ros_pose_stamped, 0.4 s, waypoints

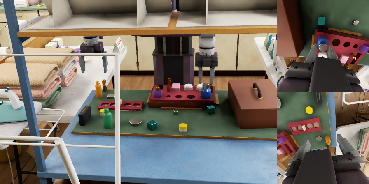R 471 -308 192, 0 0 -100, 0 -100 0, 94. L 449 188 134, 0 0 -100, 0 -100 0, 38. Base. Camera 1955 171 750, -90 -17 -40, -16 98 -6
right_pose: {position: {x: 0.4715, y: -0.3082, z: 0.1920}, orientation: {x: 1.000, y: 0.000, z: -0.001, w: 0.000}}
right_gripper: {position: 0.0940}
left_pose: {position: {x: 0.4485, y: 0.1885, z: 0.1335}, orientation: {x: -1.000, y: -0.001, z: -0.001, w: 0.001}}
left_gripper: {position: 0.0380}
base: {forward: 0.0000, left: 0.0000, turn_left: 0.000}

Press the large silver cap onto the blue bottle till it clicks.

right_pose: {position: {x: 0.4710, y: -0.3084, z: 0.1922}, orientation: {x: 1.000, y: 0.000, z: 0.000, w: 0.000}}
left_pose: {position: {x: 0.4481, y: 0.1881, z: 0.1341}, orientation: {x: -1.000, y: -0.001, z: -0.001, w: 0.001}}
left_gripper: {position: 0.0000}
base: {forward: -0.0002, left: 0.0000, turn_left: 0.000}
